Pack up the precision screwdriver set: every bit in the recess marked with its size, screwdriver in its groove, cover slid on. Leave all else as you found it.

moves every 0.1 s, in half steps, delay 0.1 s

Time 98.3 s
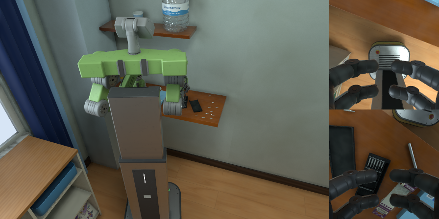C538 R522758631500600500403500476014t518485631i518515631m482514631r482485631e509721560 L444755620500600500600500496014t518515631i518486630m482486630r482514630e412721556

R532508517502488499500
R538512511502488499500
R549516502502484499500
R556522490500480500500
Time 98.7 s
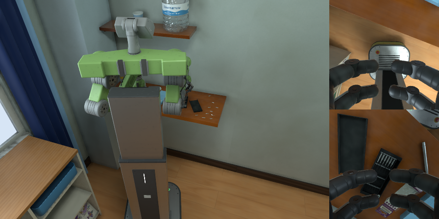C538 R529761636500600500406500467014t518485631i518515631m482515631r482485631e512722564 L444755620500600500600500496014t518515631i518486630m482486630r482514630e412721556

R555528474500480500500
R553530464502480499500
R551532465502478499500
R552534478502476499500
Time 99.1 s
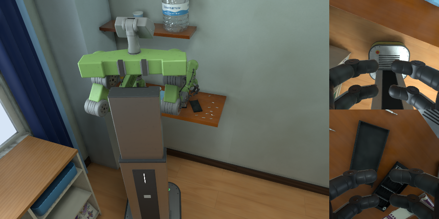C538 R541767631500600500412500453014t518485631i518515631m482515631r482485631e514724562 L444755621500600500600500496014t518515631i518486630m482486630r482514630e412721556

R566536510499472498500
R581538541499468498500
R592538557502466499500
R595540562502466499500
